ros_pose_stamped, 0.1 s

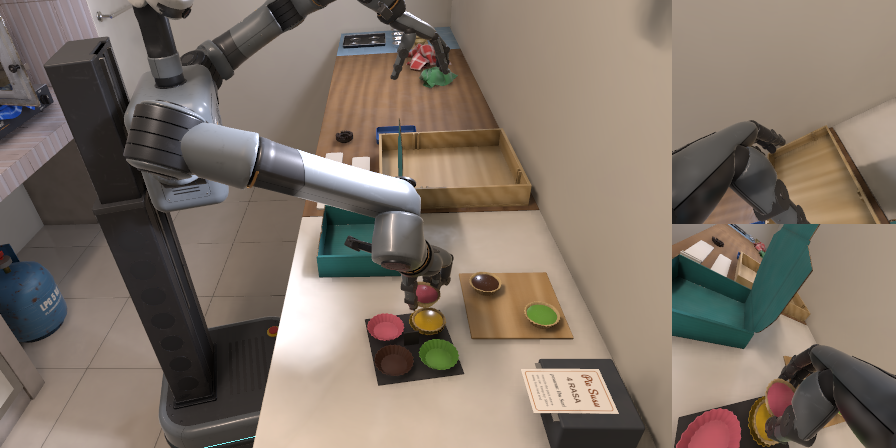R 464 -467 79, 2 2 -100, 77 64 2, 46, tips 17 15 123, 26 76 125, 6 78 125, -13 41 60. L 607 -23 336, 0 0 -100, -100 0 0, 96, tips 17 13 122, 29 -106 123, 6 -107 125, -18 -107 121. Base. Camera 226 -1103 712, 11 81 -57, 98 -19 -8
right_pose: {position: {x: 0.4636, y: -0.4668, z: 0.0789}, orientation: {x: 0.422, y: 0.906, z: 0.010, w: 0.004}}
right_gripper: {position: 0.0460}
right_thumb: {thumb_x: 0.0169, thumb_y: 0.0145, thumb_z: 0.1232}
right_index: {index_x: 0.0262, index_y: 0.0763, index_z: 0.1249}
right_middle: {middle_x: 0.0056, middle_y: 0.0777, middle_z: 0.1246}
right_ring: {ring_x: -0.0134, ring_y: 0.0413, ring_z: 0.0598}
left_pose: {position: {x: 0.6066, y: -0.0226, z: 0.3356}, orientation: {x: 0.707, y: -0.707, z: 0.000, w: 0.001}}
left_gripper: {position: 0.0960}
left_thumb: {thumb_x: 0.0168, thumb_y: 0.0126, thumb_z: 0.1220}
left_index: {index_x: 0.0291, index_y: -0.1060, index_z: 0.1235}
left_middle: {middle_x: 0.0056, middle_y: -0.1069, middle_z: 0.1246}
left_ring: {ring_x: -0.0180, ring_y: -0.1070, ring_z: 0.1210}
base: {forward: 0.0000, left: 0.0000, turn_left: 0.000}

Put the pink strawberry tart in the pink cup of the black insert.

right_pose: {position: {x: 0.4283, y: -0.4729, z: 0.0807}, orientation: {x: 0.421, y: 0.907, z: 0.012, w: 0.002}}
right_gripper: {position: 0.0310}
right_thumb: {thumb_x: 0.0171, thumb_y: 0.0189, thumb_z: 0.1229}
right_index: {index_x: 0.0265, index_y: 0.0750, index_z: 0.1246}
right_middle: {middle_x: 0.0056, middle_y: 0.0753, middle_z: 0.1242}
right_ring: {ring_x: -0.0132, ring_y: 0.0414, ring_z: 0.0597}
left_pose: {position: {x: 0.6059, y: -0.0238, z: 0.3357}, orientation: {x: 0.707, y: -0.707, z: 0.000, w: 0.000}}
